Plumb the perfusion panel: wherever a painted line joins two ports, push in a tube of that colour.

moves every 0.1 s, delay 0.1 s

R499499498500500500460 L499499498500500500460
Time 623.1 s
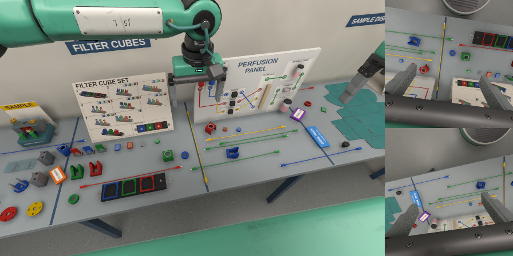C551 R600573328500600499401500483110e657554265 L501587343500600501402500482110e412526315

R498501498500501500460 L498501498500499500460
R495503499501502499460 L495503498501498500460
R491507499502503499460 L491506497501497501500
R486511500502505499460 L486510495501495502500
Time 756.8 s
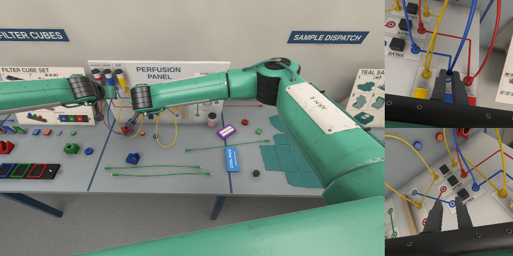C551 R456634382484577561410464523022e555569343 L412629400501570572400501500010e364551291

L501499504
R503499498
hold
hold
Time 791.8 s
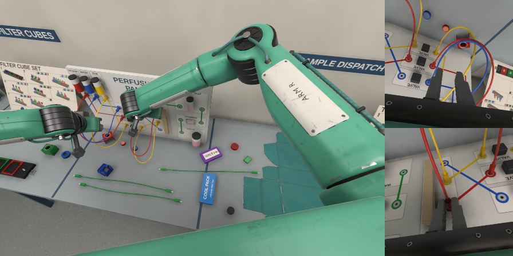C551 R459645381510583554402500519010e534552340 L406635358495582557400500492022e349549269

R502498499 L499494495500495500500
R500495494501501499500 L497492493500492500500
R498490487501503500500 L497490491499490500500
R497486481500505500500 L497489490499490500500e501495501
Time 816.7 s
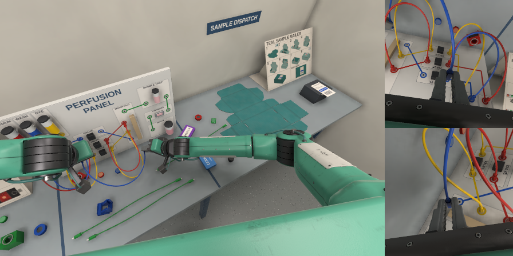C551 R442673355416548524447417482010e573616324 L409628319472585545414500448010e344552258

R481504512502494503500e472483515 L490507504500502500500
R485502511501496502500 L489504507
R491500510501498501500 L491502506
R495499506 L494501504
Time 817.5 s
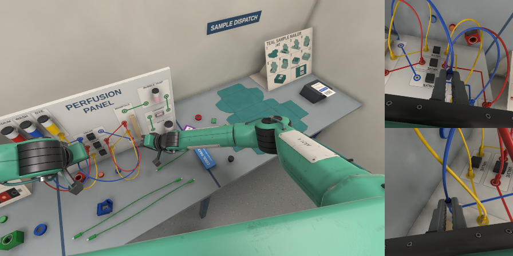C551 R433676362412544519452415476010e562609330 L403632322473585546413500450010e342553254

R498497500500499501500 L501499499
R494496502499498502500
R493496506
R494498508
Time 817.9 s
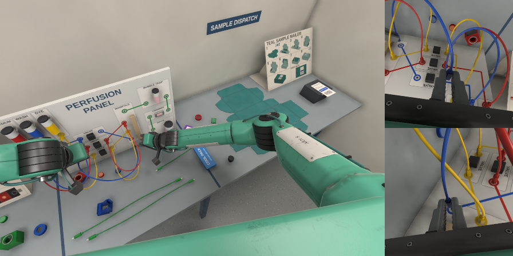C551 R431675364411543517454414476010e558606332 L403632322473585546413500450010e342553254

R497499507
R498498505
R499499505
R497499508
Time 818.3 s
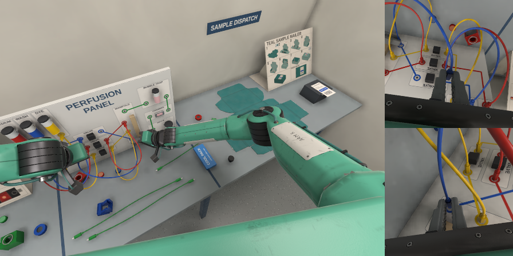C551 R429675366411543516454414476010e554602334 L403632322473585546413500450010e342553254

R497499510501502501500
R496500513502504501500
R496500515
R496499517502504500500
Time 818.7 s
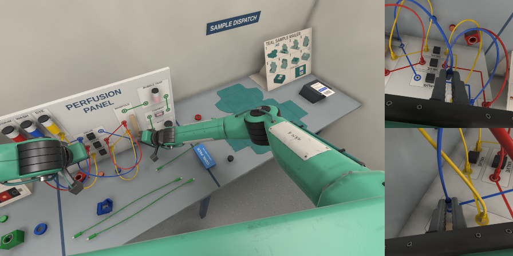C551 R428675367411542517455414476010e552603334 L403632323473585546413500450010e342553255

R496499517
R496499516
R498499511501503500500
R500498505501501500500
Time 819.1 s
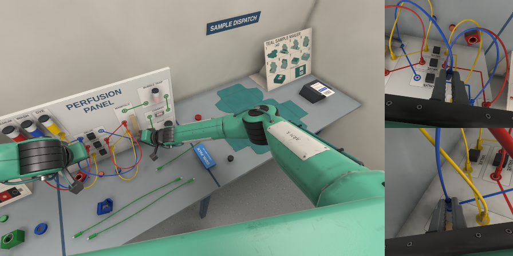C551 R428675368411542517454414476010e552602334 L403632323473585546413500450010e342553255

R501498502
R502498499500501500500
hold
hold
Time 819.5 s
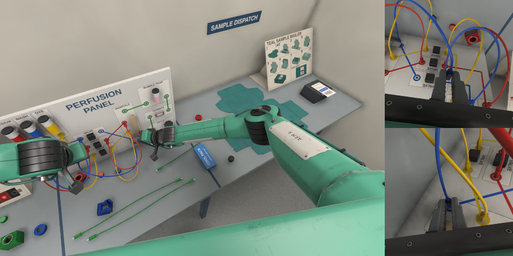C551 R429675367411543517454414476010e554602333 L403632322473585546413500450010e342553254

R501498500501500501510 L503499500
R501498501501500500506 L504500503
R502498500500500500500 L507502506
R504498497 L509503509
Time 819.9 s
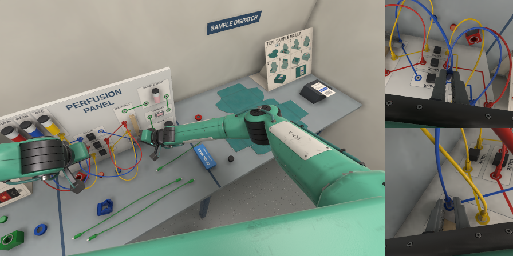C551 R429675367411543517454414476016e553602334 L404633323473585546413500450010e343553256

R508497495500501500500 L510503511
R511496493501501499500 L510503512
R514497489501501497500 L510503510
R515497487502501496500 L508502508e507498515
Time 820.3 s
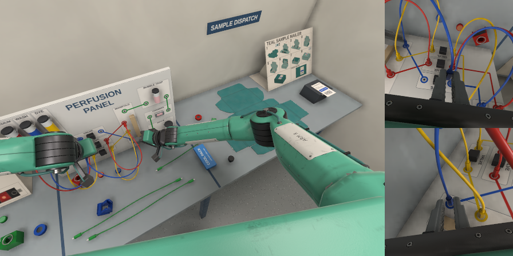C551 R433674364413545519451416476016e560605332 L408635329473585546413500450010e346554264

R517497486502502494500 L507502506
R519498485503503493500 L506501506
R521497486503503493500 L506501506
R523496487503503492500 L507502506
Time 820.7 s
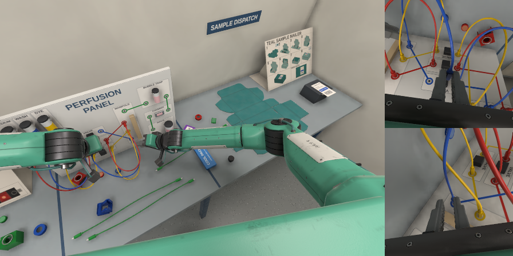C551 R440673359418552523443422474016e571613327 L410635331473585546413500450010e348553268

R524493488503504491500 L508502507
R524492489503504491500 L507502508
R522488492504504491500 L507502508500501501500
R518484494504504491500e510491503 L508502508
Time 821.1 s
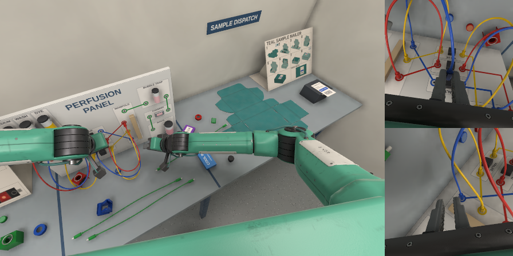C551 R450669355427561530432431474016e579615324 L413637335473585546413499451010e351554273

R515480497504504490500 L507502508
R512476500504504490500 L506503509
R510473501504504490500 L503505512
R509472501504504490500 L500506515
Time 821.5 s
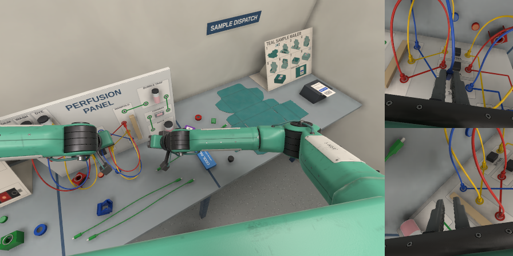C551 R455661355438569538422443475016e580609327 L415639340473585546413499451010e353555277

R509471501504504489500 L496507518
R510471502504504489500 L492508521
R509472502503504490500 L490507521
R508476501503503492500 L490505518501500500500
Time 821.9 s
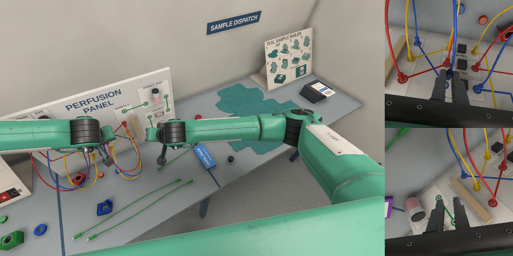C551 R459648356453576546412459477016e578601332 L411643349473585546413499451010e355556279

R506482500502502494500 L493503513
R505489500501502496500 L496501508
R503493500501501498500
hold
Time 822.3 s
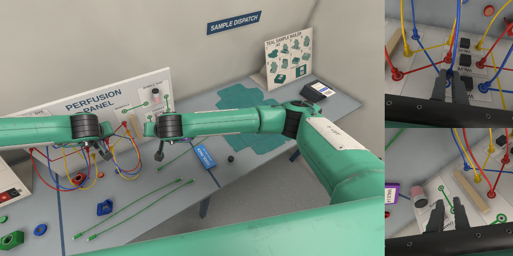C551 R460644356458577548409464478016e576597335 L409644352473585546413499451010e355557280

hold
R501500499
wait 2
L500499502
L499499505500499499500
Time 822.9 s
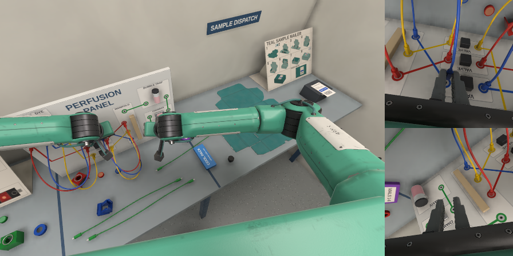C551 R460644356458577548409464478016e576597335 L409644353473584546413499451010e355557280

L498499507
L497499507
L498499506e503496504
L498499505
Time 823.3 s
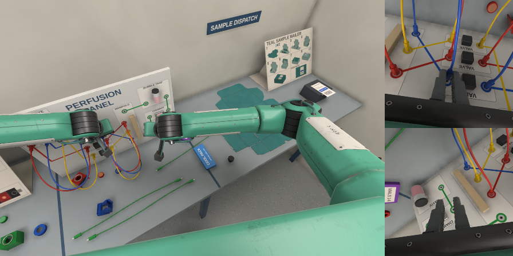C551 R460644356458577548409464478016e576597335 L408644356474585546413500450010e355556280

L498498505
L496499507
L494499509502500501500
L493499511503500502500
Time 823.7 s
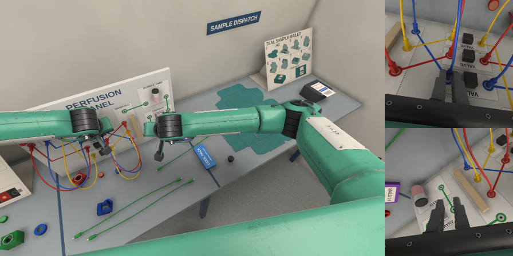C551 R460644357458577548409464478016e576597335 L407644357474585545413500450010e355556282

L491499513504499502500
L490499514504499502500
hold
hold
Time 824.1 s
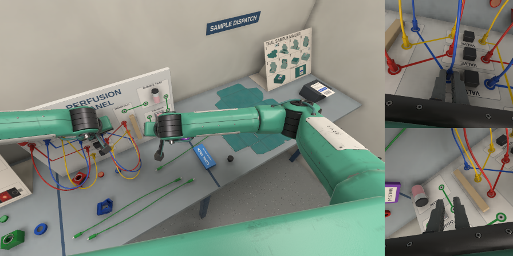C551 R460644357458577548409464477016e575597336 L405644359474585546413500450010e355556282

L495499508502499502500
L497499504501500501500
L499499501
L501499499501500500500
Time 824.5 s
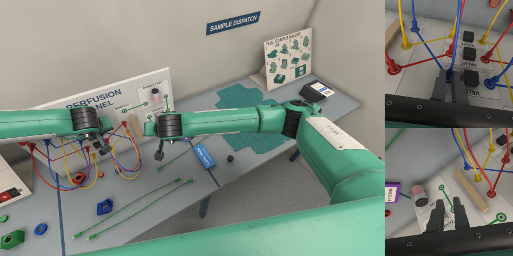C551 R460644357458577548409464478016e576597335 L406644358474585546413500450010e355556281

L501499498
hold
hold
R504497500500501500506 L501499500500500500512
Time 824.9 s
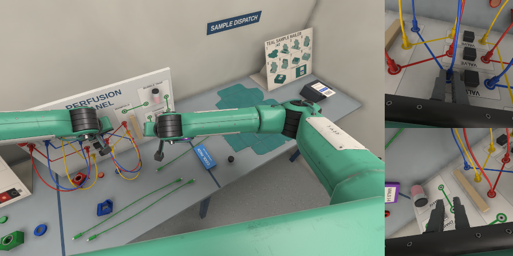C551 R460644356458577548409464478016e576597334 L406644358474585546413500450010e356556281

R508495503500503499500 L500499500
R514493507500505499500 L501498499
R519491510499507498500 L502496497
R525489513499509497500 L504492493500499500500
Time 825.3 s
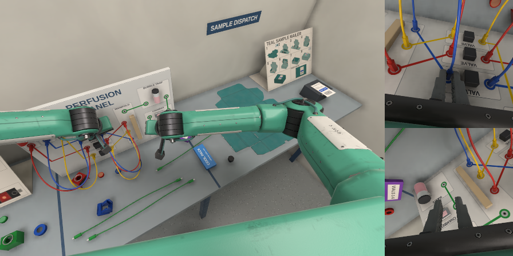C551 R465642359462578550407466484022e579595335 L406644357474585546413500450019e356556280

R529487515499510497500 L507488488500497501500
R530488516499510497500 L510485484500494501500
R530491516499510497500 L513483481500491501500
R530493516499510497500 L517482482500487501500
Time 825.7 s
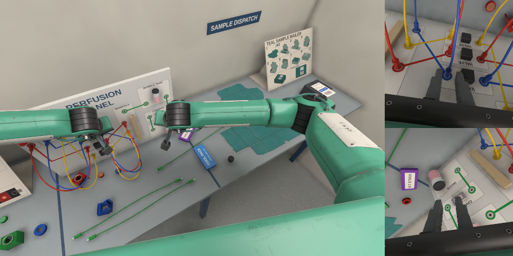C551 R477637366474580554405470498022e584591335 L410638352470585543418499443022e356554281

R530494516499510497500 L520482484500484501500
R532496517499510497500 L524484488500483501500
R533498517499511497500 L525486492500482501500
R533500517499511497500 L527490495500482501500e528500530
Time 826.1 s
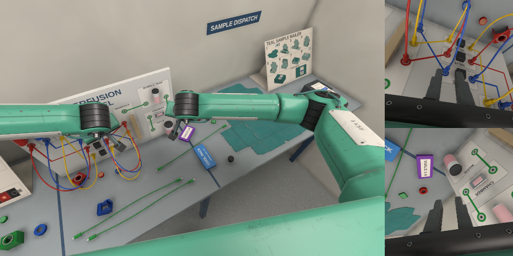C551 R490636374485582555404474513022e590589334 L419631347459584535434499425022e363553290

R532502517499511496500 L528494496500482501500e530502530
R533505517499511496500 L529499497500482501500e531507529
R532506517499511497500 L529503497500482501500e533509528
R533509516499511497500 L528509496500481501500
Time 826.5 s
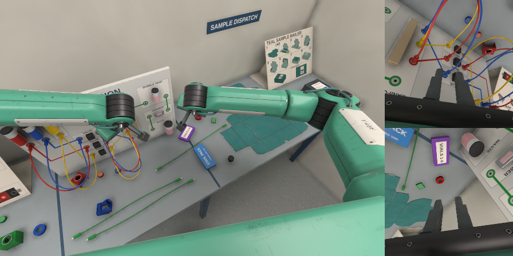C551 R503638381498583555406480528022e595587333 L431631346450584523456498410022e376555302

R533510516499512496500 L527513495500481501500
R532513516499512496500 L526517495500481500500e534511521
R531515516499512496500 L525519496501480500500e535506520
R532517515499512496500 L523521496501480501500e535508518
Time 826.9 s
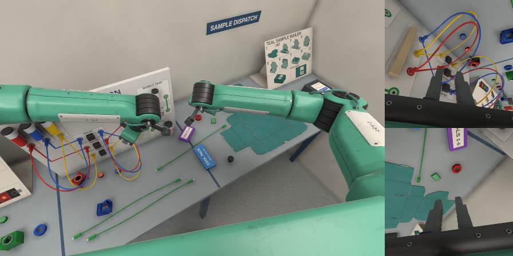C551 R515643388511584553411484543022e598589331 L441637344446583510479498402022e390560311

R531519515499512496500 L522524495500480501500e533512515
R530518515499512497500 L521524496500480501500e530514512
R528521513499511497500 L520527495500480500500e527521509
R528522513499511496500 L519527495500480500500e524526506
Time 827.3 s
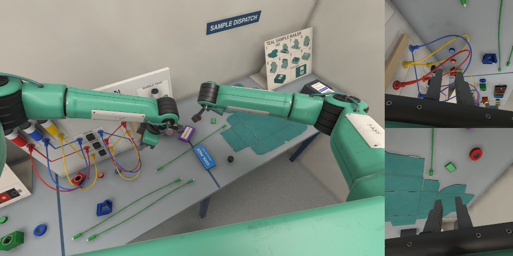C551 R529652395525584548420491559022e598590330 L451648343444582492513499401022e402566316

R527522513499512496500 L517527496501481500500e520528503
R524524511499512496500 L516529496501481501500
R521526509499512496500 L514530495500481501500
R516529506499511497500 L510532496500482500500
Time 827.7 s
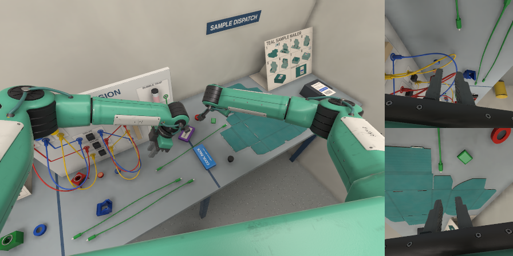C551 R540663401538583540431496573022e595594330 L458661342448582476540499409022e411577317

R511530504499509497500 L507532496501484500500
R506527501499507497500 L504529497501487500500
R502523499500505498500 L502525497500491500500
R500516498500503499500 L500518498500495500500
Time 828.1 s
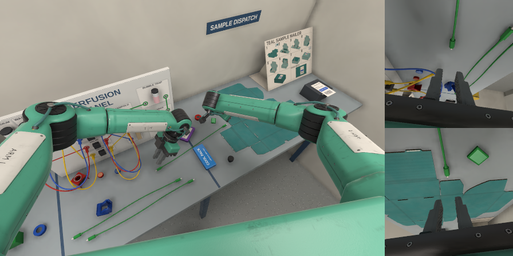C551 R544674402545582535439500579022e589599330 L460672341453582467557500418022e415587316

R500510498 L500511498501498500500
R500504499 L500504499
hold
R499499499
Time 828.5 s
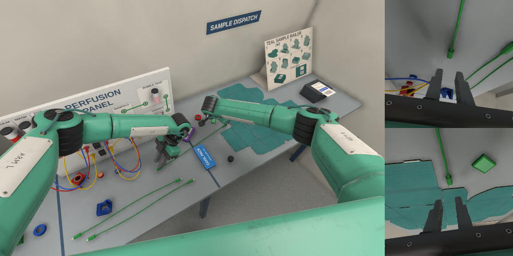C551 R544678402546582534441500580022e587601330 L460677341453582466559500419022e416589315

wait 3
R499498499 L498499499
R498498499
hold
hold
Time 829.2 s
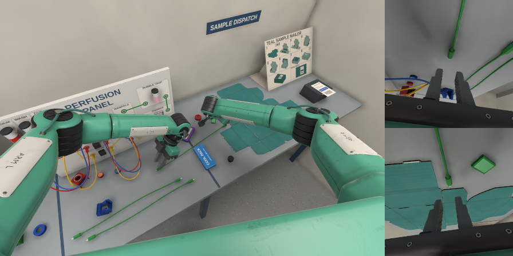C551 R543678402546582534440500580022e587601330 L460677341453582466559500419022e416589315

hold
R498503500 L500504500
R496509500 L500510500
R495517501 L500518500
R496520501 L500521500500499500500
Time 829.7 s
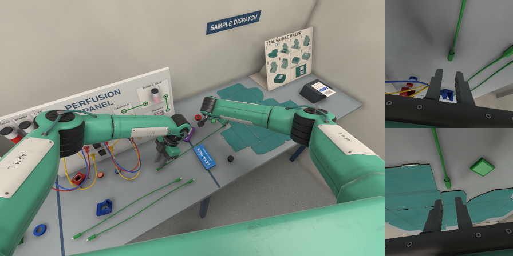C551 R542681403546582534440500580022e584603330 L460680341453582466559500419022e417591315

R497519500 L500520499
R499515499 L500515499
R500509498 L500509499
R500504498 L499505499
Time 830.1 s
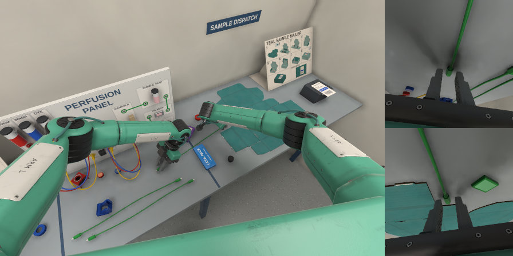C551 R542689403546582534441500580022e580605329 L460688341454582465560500420022e421595314

hold
R499499499 L499500499
hold
hold
R499499500501501500478 L499500499500500499478
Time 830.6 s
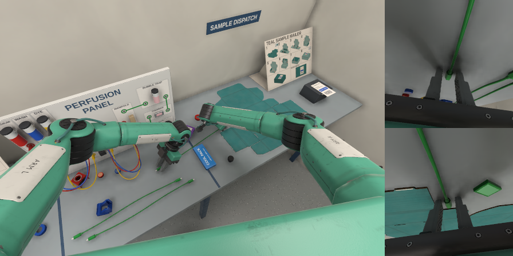C551 R542690403546582534441500580022e580606329 L460688341454582466560500420022e421596314

hold
R499499499500500500500
hold
hold
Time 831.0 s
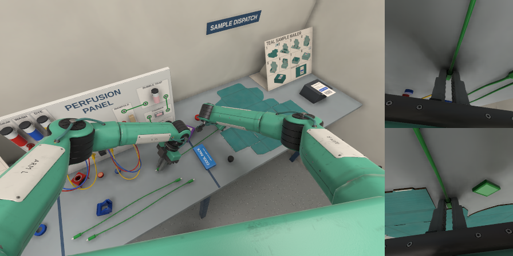C551 R541690403546582534441500581010e580606329 L460688341454582466560500420010e420596314

hold
R500495499 L500496499
R499489498 L500491499500501500500
R498480498500498500500 L500481501500503500500
R496472497500495500500 L501472501500505500500
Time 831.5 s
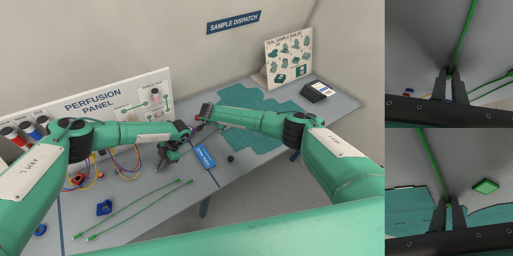C551 R541686403546582535440500580010e582604329 L460685341453582466558500419010e419593314

R494467495500492500500 L500466501500509500500
R493465491500490500500 L499464498500512500500
R490469485500488500500e518490499 L496468494500514500500
R487475479500487500500 L494473490500516500500
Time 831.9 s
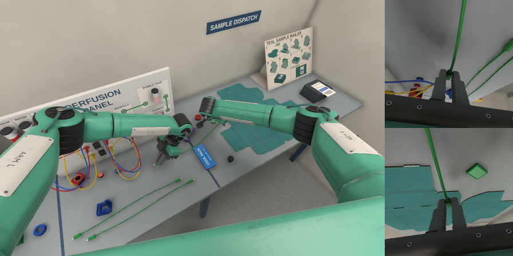C551 R538673399540582541429500570010e591598330 L460671341449582475544500410010e415584316

R482483472500486500500 L491479485500517500500
R479488468500485499500 L488483481500518500500
R476491465500484499500 L486485479500518500500
R472492465500484500500 L486485479500519500500
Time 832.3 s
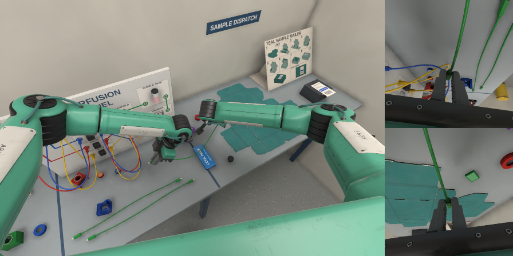C551 R530667387530582549415500553010e596596329 L456664334444582489519500402010e407576316

R469493466499484500500 L486484479499519500500
R466494467499484500500 L485483479500519500500
R463494470500483500500 L484483480500519501500
R460495473500483500500 L484482481500520500500
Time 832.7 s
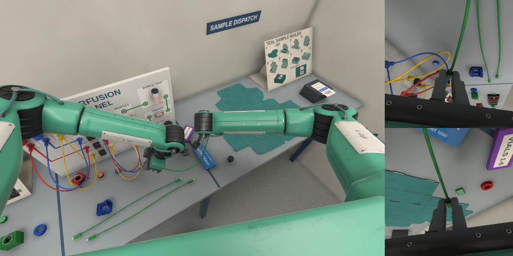C551 R516665373518582554405500531010e595596329 L450657326443582506491500400010e400569315

R457497476500483500500 L483481483500520500500
R456499480500483500500 L482481485500520500500
R454501483499483500500 L481481488500520500500
R453501487499483500500e473505506 L480481492500519500500
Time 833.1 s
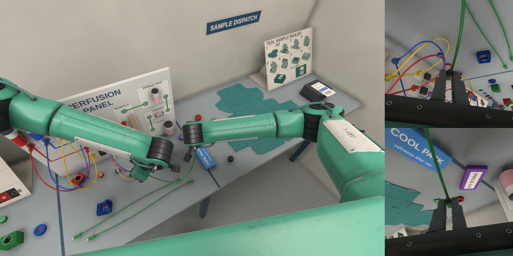C551 R500664366506582557401500510010e586597332 L444650321447582520465500406010e391559312

R453503491500483500500 L479481498500519500500
R454504494500484501500 L479482504500519501500
R455504497500484501500 L481484510500518501500
R457505500500485500500 L484487514500518500500e472484479
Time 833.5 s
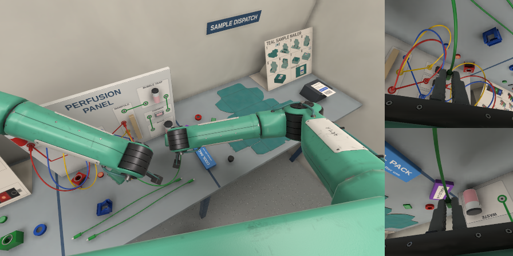C551 R481666362492583556401499486010e574598334 L435642321454582534440500420010e381548305

R460506503500485500500 L486489518500517500500e470492477
R463507507500486500500 L488492521500516500500e472495478
R468509514500486501500 L490495523501515500500e476498480
R473510519500487501500 L491497524501514500500e477504480
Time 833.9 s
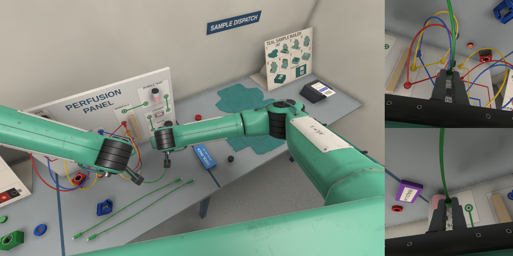C551 R463670366479583552407499463010e563598336 L429639331465582545421500439010e370546296

R480509522500490500500 L492500522500511500500e482504484
R485507522500492500500 L493502519500508500500
R491504518500495500500 L495502514501505500500
R495502511 L497501509
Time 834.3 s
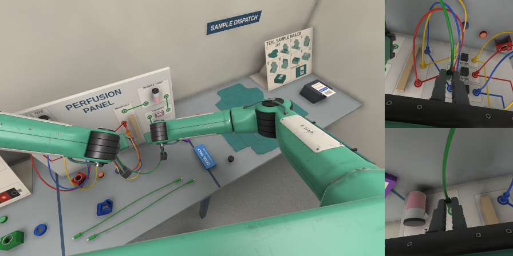C551 R456673374473583549412499452010e557597336 L426639338471582549414500449010e365547291

R499500504 L499500503500501500500
R500499500
hold
L501499499
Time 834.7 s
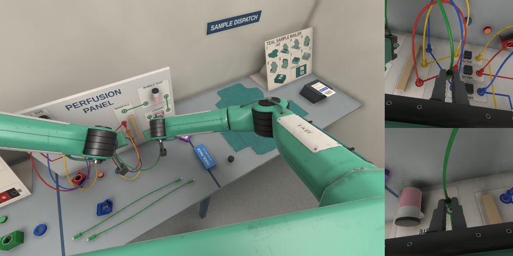C551 R454674376472583549412499452010e556597336 L425640340471582550413500450010e364547290

hold
hold
R502499499 L502499499
R503500499 L503499499
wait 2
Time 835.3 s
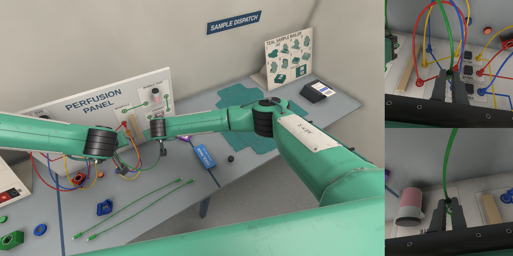C551 R455674376472583549412499452010e557597336 L425640340471582550413500450010e364547291

hold
R500498501500499500500
R499498502499499501500
R498498503
R498499503
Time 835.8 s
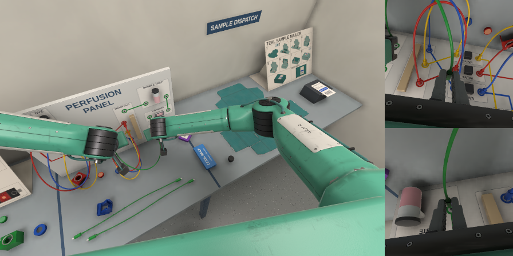C551 R454674377471583548413498451010e556596336 L425640340471582550413500450010e365547291

R498499503
R498499504
R498498505
R497498506501500500500
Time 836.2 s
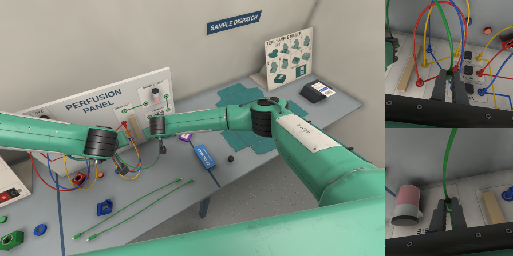C551 R453674379471583548413498451010e555596336 L425640340471582550413500450010e364547291

R497498509502500501500
R496498511503500501500
R496498513504500502500
R496498514
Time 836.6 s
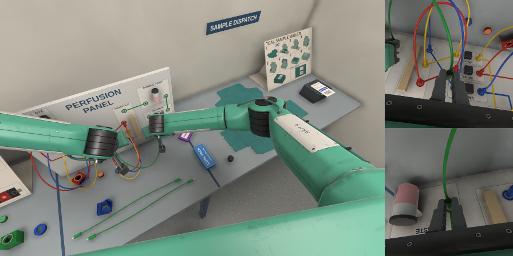C551 R452674381471583548413498451010e553596337 L425639341471582550413500450010e364547292

R497498511
hold
R498498507502500501500
R500498504
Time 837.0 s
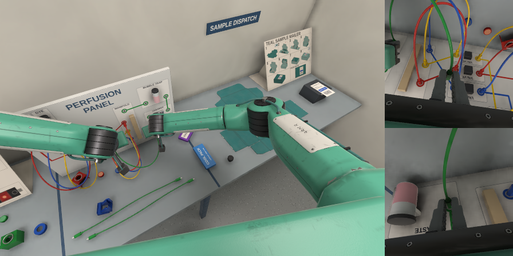C551 R452674381471583548413498451010e552596337 L425639341471582550413500450010e364547292

R501498500501500500500
R502498498
hold
R501498498500500500500
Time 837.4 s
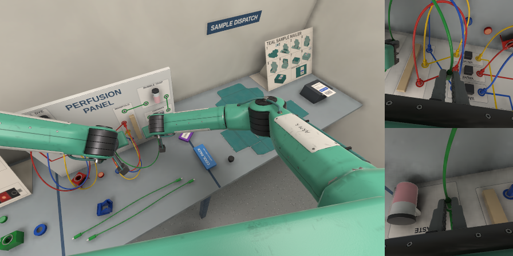C551 R453674380471583548413498451010e554596336 L425640340471582550413500450010e365547291

hold
hold
R501498499500500500512
hold
